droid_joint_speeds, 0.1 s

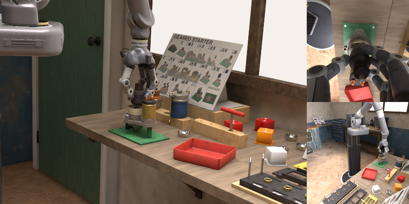R joints -26 42 10 119 -25 24 13, 436 256 962, 0 0 -100, 85 52 0, 45, tips 0 -30 175, 30 18 176, 0 38 179, -30 21 177. Torso joints 946. Base. Camera 200 -1597 1382, 15 96 -23, 99 -15 5

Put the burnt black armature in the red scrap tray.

[0.06, -0.17, 0.07, 0.04, 0.01, 0.15, -0.09, 0.80, 0.000, 0.021, -0.015, 0.000, -0.015, -0.009, 0.000, -0.009, -0.009, 0.000, -0.015, -0.009, 0.001, 0.000, 0.000, 0.00]
